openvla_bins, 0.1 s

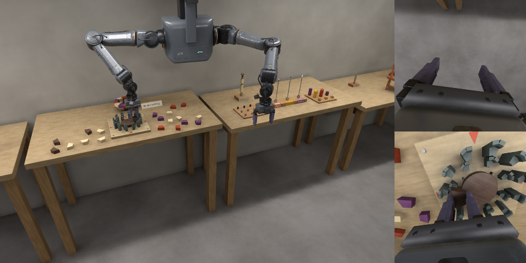R -414 -101 1836, 2 86 52, -94 20 -29, 29. L 395 -56 1668, 2 86 52, 97 -13 18, 94. Base. Camera 1782, -2 -86 -51

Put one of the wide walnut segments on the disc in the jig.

128 129 129 128 128 128 57 128 128 128 128 128 128 255 128 128 128
